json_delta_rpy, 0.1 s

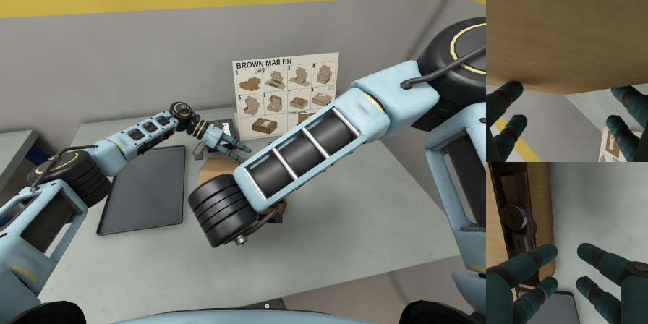R 294 22 1006, 31 -1 -95, -95 5 -31, 17, tips 18 -16 131, 19 17 131, -19 17 131, -19 -17 131. L 533 7 959, -25 -84 -48, 70 19 -69, 80, tips 19 48 131, 19 -48 131, -19 -48 131, -19 48 131. Base. Head 0 52. Camera 129 1 1435, 61 0 -79, 0 -100 0

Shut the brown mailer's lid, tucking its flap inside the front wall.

{"right": {"position": {"x": 5.3, "y": -0.3, "z": -2.6}, "rotation": {"roll": 0.0, "pitch": 0.0, "yaw": 0.2}, "grip": 0.08, "thumb": {"thumb_x": 0.0, "thumb_y": 2.1, "thumb_z": 0.0}, "index": {"index_x": 0.0, "index_y": -1.8, "index_z": 0.0}, "middle": {"middle_x": 0.0, "middle_y": -1.7, "middle_z": 0.0}, "ring": {"ring_x": 0.0, "ring_y": 1.7, "ring_z": 0.1}}, "left": {"grip": 0.70}}
